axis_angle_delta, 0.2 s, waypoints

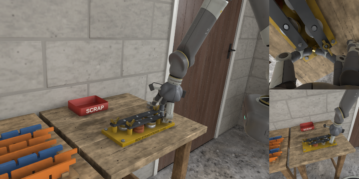R 475 -25 19, 17 5 -98, 47 -88 4, 7, tips 0 -18 158, 30 110 168, 0 12 160, -30 110 168. Base. Camera 271 875 436, 34 -89 -30, -92 -38 7

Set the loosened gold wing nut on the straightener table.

position: -0.1 0.0 0.1; gripper: 0.0; thumb: 0.0 0.2 -0.1; index: 0.0 -0.7 0.4; middle: 0.0 -0.4 -0.2; ring: 0.0 -0.7 0.4
